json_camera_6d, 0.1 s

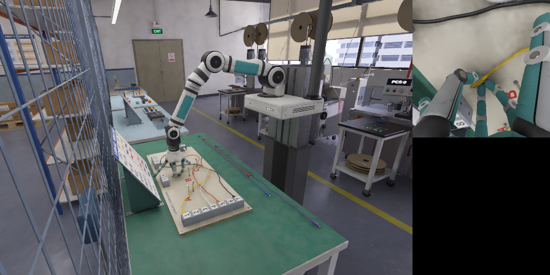R -170 204 1213, 3 93 36, 62 27 -74, 14, tips 0 -15 147, 113 -37 129, 9 13 146, -9 13 147, -113 -37 129. Base. Camera 1443, -4 -93 -36
{"arm": {"position": [-0.170, 0.204, 1.213], "rotation": [0.786, -0.241, 0.569, 0.617, 0.268, -0.740], "gripper": 0.014, "thumb": [0.000, -0.015, 0.147], "index": [0.113, -0.037, 0.129], "middle": [0.009, 0.013, 0.146], "ring": [-0.009, 0.013, 0.147], "little": [-0.113, -0.037, 0.129]}, "base": [0.000, 0.000, 0.000]}

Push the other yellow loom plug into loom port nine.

{"arm": {"position": [-0.168, 0.208, 1.215], "rotation": [0.786, -0.246, 0.567, 0.617, 0.257, -0.744], "gripper": 0.003, "thumb": [0.000, -0.006, 0.141], "index": [0.111, -0.036, 0.131], "middle": [0.005, 0.007, 0.141], "ring": [-0.004, 0.006, 0.142], "little": [-0.112, -0.036, 0.130]}, "base": [0.000, 0.000, 0.000]}
